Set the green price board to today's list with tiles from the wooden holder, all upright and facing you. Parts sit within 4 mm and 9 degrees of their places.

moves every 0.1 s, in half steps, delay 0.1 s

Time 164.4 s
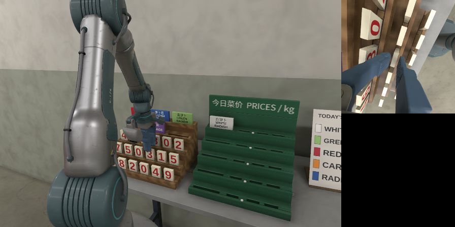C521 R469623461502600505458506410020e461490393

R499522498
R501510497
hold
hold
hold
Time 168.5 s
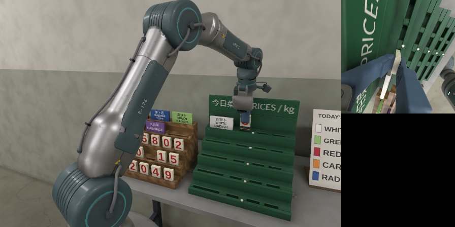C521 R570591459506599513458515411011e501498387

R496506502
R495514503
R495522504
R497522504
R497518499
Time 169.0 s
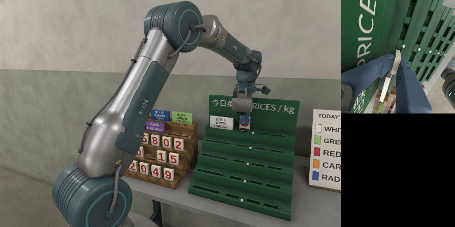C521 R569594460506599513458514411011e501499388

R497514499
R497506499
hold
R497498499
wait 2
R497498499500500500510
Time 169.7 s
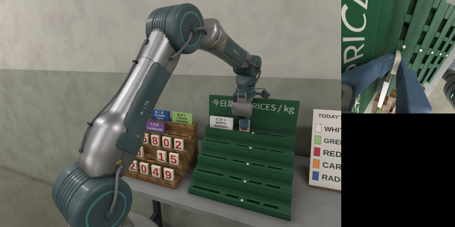C521 R569598460506599513458514411011e502500388

R497498499500500500509
hold
hold
R498488501504500498500
R500474504507500497500
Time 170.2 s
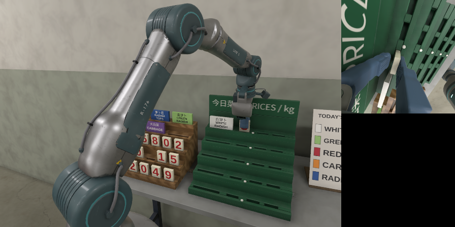C521 R570597460506599514458515411020e502500388

R499458503507500497500
R494448496
R478446495
R454448497
R423466505
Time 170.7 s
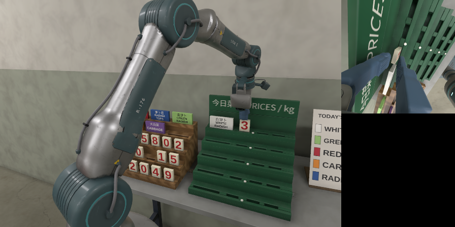C521 R567587460507598517458519411020e499496385

R396486514498500501500
R377506520495500503500
R370516524495500503500
R368520525495500503500
R368520525
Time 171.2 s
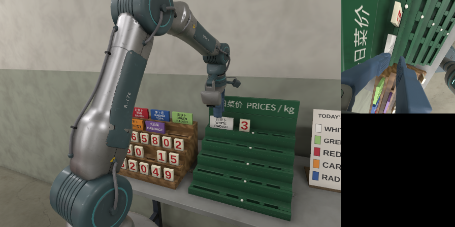C521 R537587465507599514458515411020e483488383

R370520524497500504500
R369522522495500504500
R369522522495500504500
R370522524495500504500
R372520524
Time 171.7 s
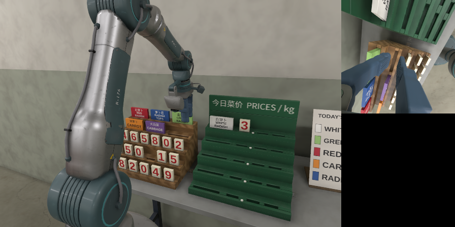C521 R504593472505599510457511410020e471486385

R372522524495498504500
R369522523
R370524524495500504500
R380526523
R397532520497500504500
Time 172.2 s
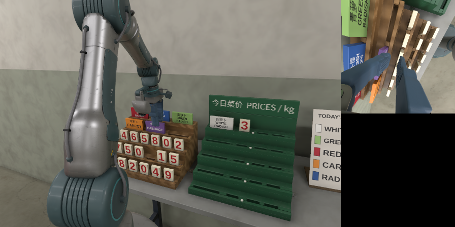C521 R475599477504600507457508410020e463487389

R424536516
R456534510
R484526503
hold
R499500498
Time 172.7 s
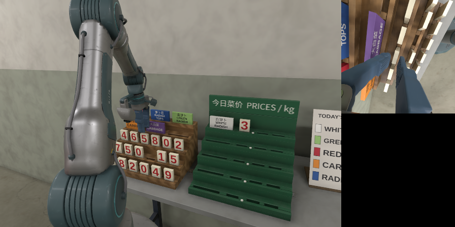C521 R461607480503600506457506410020e457491396

hold
hold
R503512496
R505528497
R505540497498500501500
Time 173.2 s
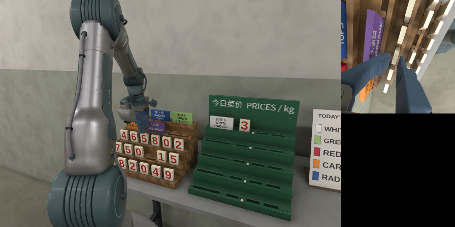C521 R461609480503600506457506410020e457491396

R504540498
R502532499
R502522499
hold
R501502497
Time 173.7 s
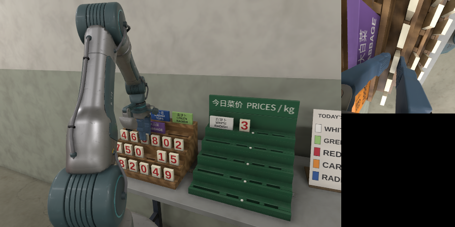C521 R461618481502600505457505410020e457495401

hold
hold
R501498497500500500480
hold
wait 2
R501482497
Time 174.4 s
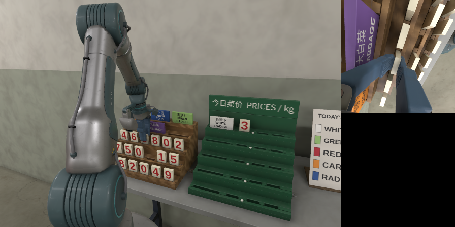C521 R461618481502600505457505410011e457495402

R500456496
R503428492
R510408489502500499500
R534406484
R567416477502500499500
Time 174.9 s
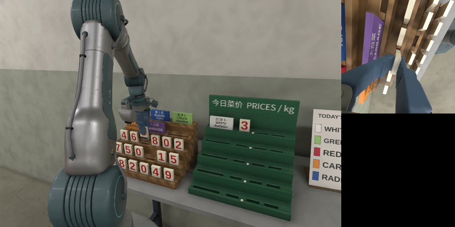C521 R463603479503600506457507410011e458489392

R600440473
R622460469502500499500
R634472466
R637476462503500496500
R638476464
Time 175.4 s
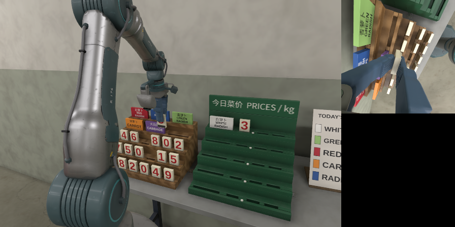C521 R490591473502600507457508410011e468485383

R636476465
R637476467501500497500
R637476467503500496500
R638478464
R636478465
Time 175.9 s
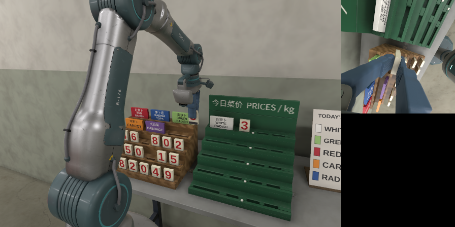C521 R521586465503600510458510410011e477486381

R636478465503502497500
R637476467
R636476465503500496500
R635478467
R630486470503500496500
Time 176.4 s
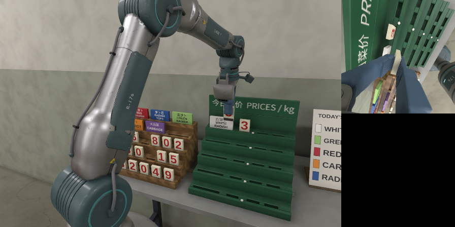C521 R556580457504599512457512410011e491491381

R622498474
R599520480
R566546491
R536558501500500496500
R514552507
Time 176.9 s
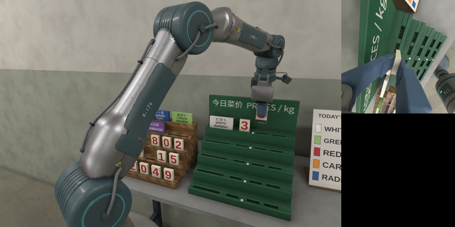C521 R584585451504599513458514410011e509502385

R503534505501500497500
hold
hold
hold
hold
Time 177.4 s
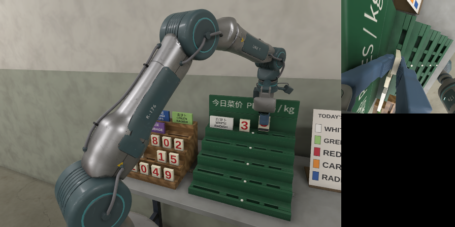C521 R586591452506599513458514411011e510503386

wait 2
R495498498
R493498499
hold
R496496500
hold
